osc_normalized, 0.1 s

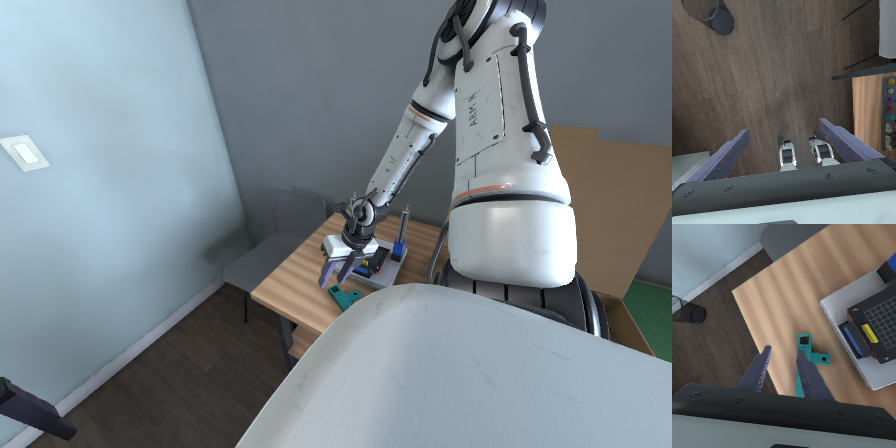R 336 -440 109, 33 8 -94, -54 -80 -26, 47. L 479 95 192, 0 0 -100, 0 -100 0, 128. Base. Head -60 34. Camera 114 -77 591, 41 -72 -57, -87 -50 0

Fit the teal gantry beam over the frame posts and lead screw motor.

[-0.080, 0.009, -0.045, -0.030, 0.105, 0.043, 0.26, 0.000, 0.000, 0.000, 0.000, 0.000, 0.000, -1.00, 0.000, 0.000, 0.000, 0.000, 0.000]
